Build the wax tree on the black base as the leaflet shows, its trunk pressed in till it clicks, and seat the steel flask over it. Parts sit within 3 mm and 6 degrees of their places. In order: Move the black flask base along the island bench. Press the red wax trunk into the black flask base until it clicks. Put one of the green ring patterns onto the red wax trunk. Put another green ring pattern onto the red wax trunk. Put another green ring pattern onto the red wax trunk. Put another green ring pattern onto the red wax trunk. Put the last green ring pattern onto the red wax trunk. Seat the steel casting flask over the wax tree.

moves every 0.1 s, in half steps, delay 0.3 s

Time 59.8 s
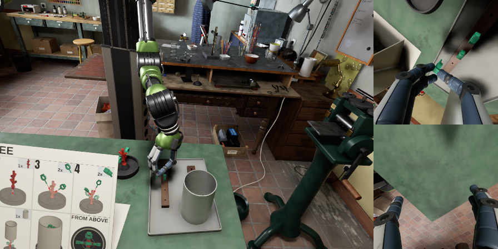C534 R314608390500600500446499416126t500425646i512574647m488574647e324523455 L485631373471589464582542537000t500511645i512490648m488497645e465574469

L427486567505528545500
L438490558505524540500
L455494542502518532500
L470498530502514523500
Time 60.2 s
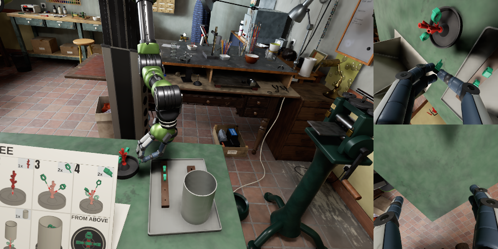C534 R314608390500600500446499416126t500425646i512574647m488574647e324523455 L471628384442577474573564526000t500511645i512490648m488497645e465578476

L482500518
hold
hold
Lt500497499i500508496
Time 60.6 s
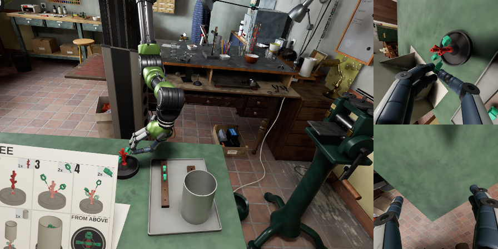C534 R314608390500600500446499416126t500425646i512574647m488574647e324523455 L463627391427566482563575519000t500511645i512490648m488497645e465579480

L499498502
hold
hold
L497498501502502505500
